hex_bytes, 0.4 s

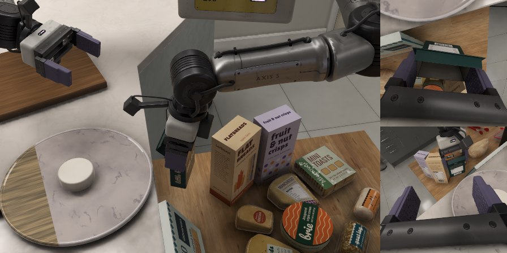R -221 446 669, 89 25 -38, -41 6 -91, 90. L -22 567 547, -13 99 3, 25 0 97, 77. Base. Camera 761, -1 68 73, 100 1 0

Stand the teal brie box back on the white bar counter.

8008008008008008000A27497E2BB081977F7F0340800800800
